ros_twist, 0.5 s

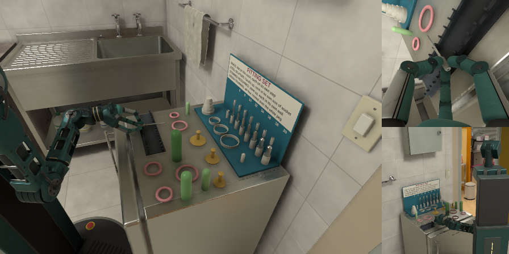R 213 389 37, 66 45 -59, -49 -34 -80, 10, tips 0 -13 153, 11 7 153, -12 7 152. Base. Camera 600 -256 588, -19 77 -61, 97 25 2

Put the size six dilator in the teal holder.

twist: {linear: {x: 0.048, y: 0.031, z: 0.149}, angular: {x: 0.00, y: 0.00, z: 0.00}}
gripper: {position: 0.000}
thumb: {thumb_x: 0.000, thumb_y: -0.002, thumb_z: 0.000}
index: {index_x: 0.000, index_y: 0.000, index_z: 0.000}
middle: {middle_x: 0.000, middle_y: 0.000, middle_z: 0.000}
cmd_vel: {linear: {x: 0.000, y: 0.000}, angular: {z: 0.000}}
